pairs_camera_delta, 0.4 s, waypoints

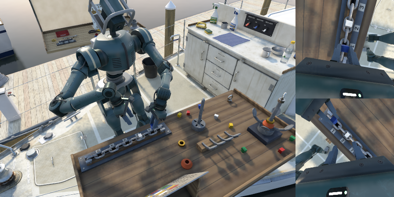R -94 110 1033, 42 72 55, -10 64 -76, 46. L 30 148 1091, -25 82 51, -45 -56 69, 23. Base. Camera 913, -3 -76 -64

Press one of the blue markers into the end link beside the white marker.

R: position x=-7 y=-7 z=-2 rotation rx=+0.0 ry=+4.0 rz=+3.4 | L: position x=+0 y=+3 z=+2 rotation rx=-0.3 ry=-0.3 rz=+0.2 grip=-23
